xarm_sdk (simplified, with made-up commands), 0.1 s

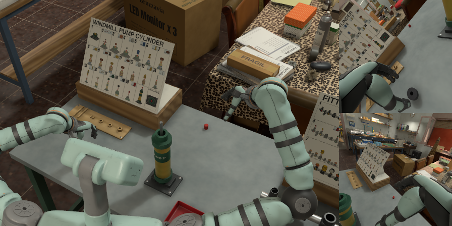R 469 -322 402, -1 54 -84, 100 2 0, 81, tips 13 -8 104, 20 87 105, 6 87 105. L 536 175 131, -1 0 -100, -86 51 1, 49, tips 12 -9 104, 20 -70 105, 5 -70 105. Base. Camera -414 -245 1214, 72 8 -69, 10 -100 -1
right.set_servo_cartesian([468.8, -321.8, 402.3, 180.0, -32.6, 90.9])
right.set_gripper_position(850)
right.move_thumb(13.0, -7.5, 104.1)
right.move_index(20.1, 86.7, 105.2)
right.move_middle(5.5, 86.9, 105.2)
left.set_servo_cartesian([536.2, 175.0, 130.9, 179.6, -0.1, -120.6])
left.set_gripper_position(517)
left.move_thumb(12.5, -8.6, 104.4)
left.move_index(19.8, -70.1, 105.3)
left.move_middle(5.3, -70.3, 105.2)
base.move(0.0, 0.0, 0.0)

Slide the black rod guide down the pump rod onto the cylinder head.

right.set_servo_cartesian([468.5, -328.9, 402.7, 180.0, -32.3, 90.4])
right.move_thumb(12.8, -7.7, 104.5)
right.move_index(20.5, 86.9, 104.7)
right.move_middle(5.5, 87.0, 105.2)
left.set_servo_cartesian([563.4, 177.2, 91.3, 180.2, -0.1, -122.1])
left.set_gripper_position(521)
left.move_thumb(12.6, -8.2, 104.5)
left.move_index(20.2, -69.9, 105.3)
left.move_middle(5.8, -70.0, 105.2)
base.move(-0.1, -0.1, 0.0)
